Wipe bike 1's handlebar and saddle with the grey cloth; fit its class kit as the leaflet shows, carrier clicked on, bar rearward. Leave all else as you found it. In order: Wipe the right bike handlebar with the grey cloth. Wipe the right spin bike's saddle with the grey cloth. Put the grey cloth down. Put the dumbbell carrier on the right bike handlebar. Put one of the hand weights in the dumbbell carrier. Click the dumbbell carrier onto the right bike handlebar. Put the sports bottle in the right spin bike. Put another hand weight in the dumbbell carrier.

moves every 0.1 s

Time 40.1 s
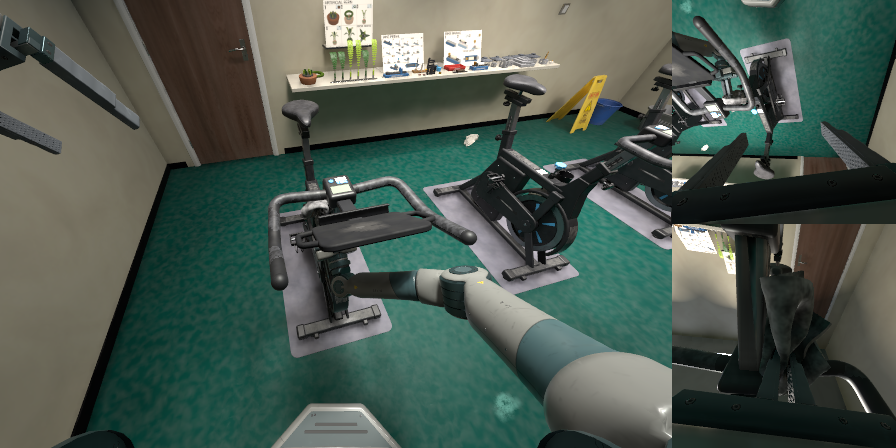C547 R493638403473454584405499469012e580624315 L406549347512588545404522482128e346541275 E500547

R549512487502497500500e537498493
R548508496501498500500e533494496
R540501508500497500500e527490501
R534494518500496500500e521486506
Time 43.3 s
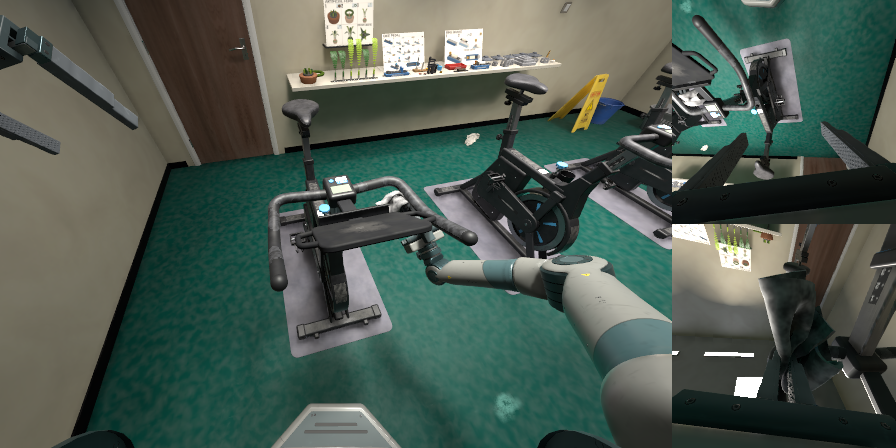C548 R560637407458453578411506455012e624605308 L406549347512589545404522482128e346541274 E500547

R524491453497502509500e530494477
R523491452495502511500e530493476
R522489450493503513500e531494473
R521488448492504514500e530494471
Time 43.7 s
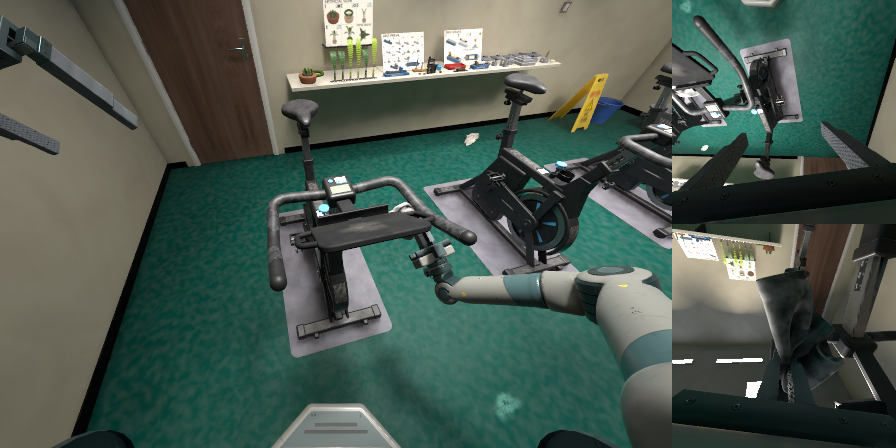C548 R565637393463458583410495457012e634602300 L405549347512588545404522482128e345541274 E500547

R519484446492504515500e529494470
R518479445493504516500e527492471
R516474447493504516500
R515471449493505517500
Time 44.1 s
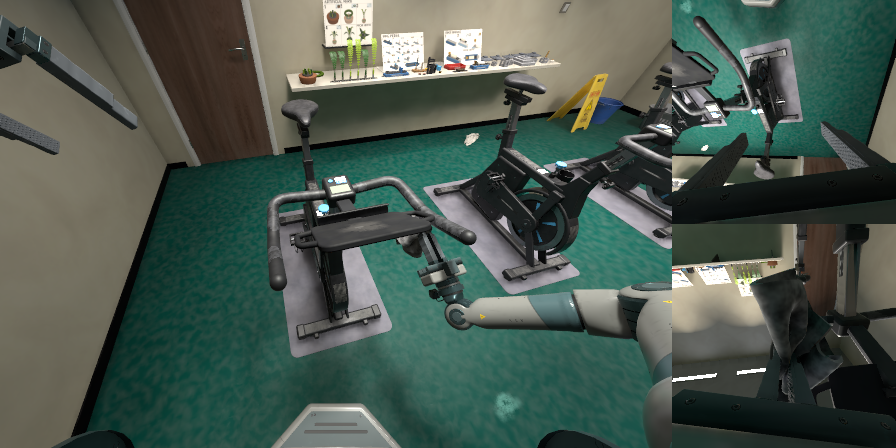C547 R568634376471465589410478462012e644599291 L405549347512588545404522482128e345541274 E500547

R516467451494505517500
R517466452495506515500
R516465453498505512500e519489476
R515464452e517488478
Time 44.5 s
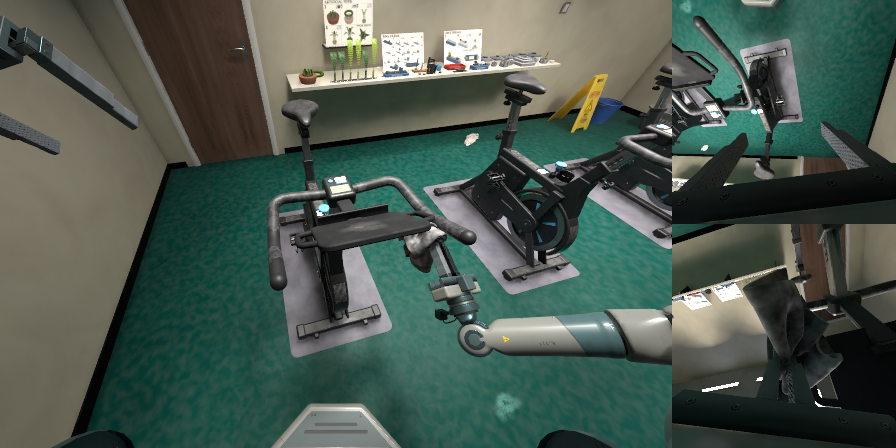C547 R571627361479472594413462469012e652596281 L405549347512588545404522482128e345541274 E500547

R515463452e516487478
R517463452e517487475
R518464452e517486473
R519465455e516486473
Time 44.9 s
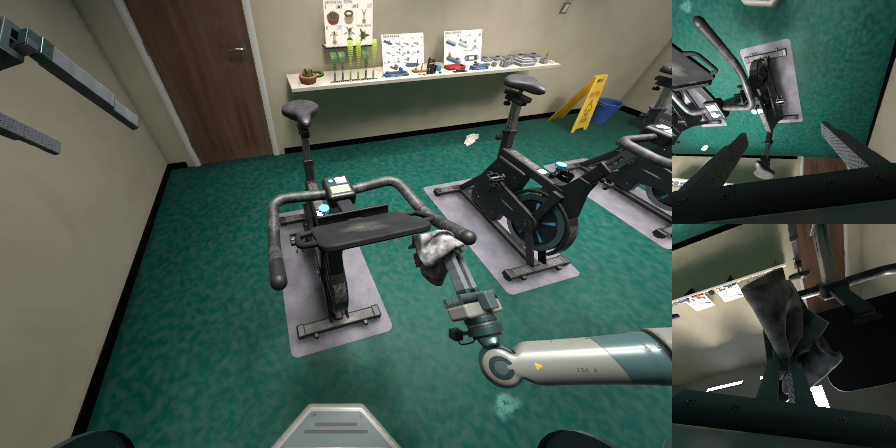C547 R573618346480473594414460470012e658590273 L405549347512588545404522482128e345541275 E500547

R517472467
R517482483504503503500
R526496504503503500500
R540509522500503496500
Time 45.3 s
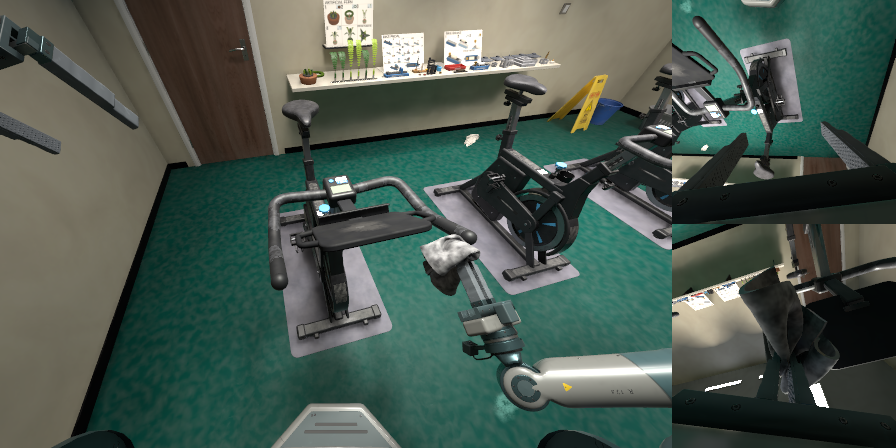C547 R576613338479473594414460469012e662586267 L406549347512588545404522482128e346541275 E500547

R553518535497504494500
R564524546493507493493
R565520554490508492492
R547512550487504490494
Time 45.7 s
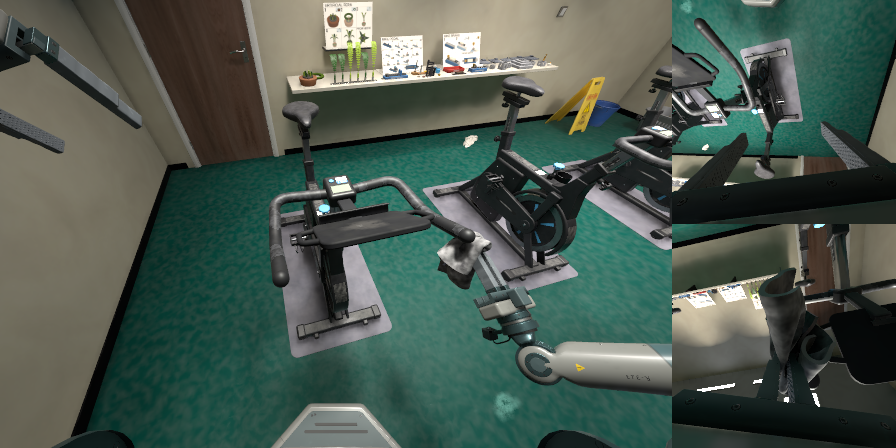C547 R589619350476477594410468469012e667578264 L406549348512588545404522482128e347541279 E500547

R528507536483501485494
R518500526480500482494
R515496522478498480500
R514495521477497480500
